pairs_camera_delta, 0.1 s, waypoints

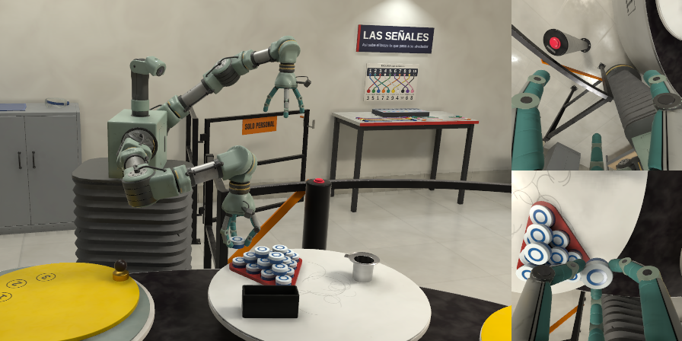R -53 204 1645, -4 96 26, -98 -9 18, 40, tips 0 -27 146, 24 15 146, -25 14 146. L 111 -229 2186, -4 96 26, 2 26 -97, 142, tips 0 82 147, 71 -41 147, -71 -41 147. Base. Camera 837, 4 -97 -26

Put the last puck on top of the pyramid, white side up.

R: position x=+88 y=-10 z=+51 rotation rx=-0.4 ry=+0.4 rz=+0.3 grip=-15 thumb thumb_x=+0 thumb_y=+10 thumb_z=-4 index index_x=-13 index_y=-8 index_z=-6 middle middle_x=+14 middle_y=-8 middle_z=-5 | L: position x=-1 y=+0 z=+0 rotation rx=-0.1 ry=+0.0 rz=+0.0 | base forward=-1 left=+0 turn_left=+0.0
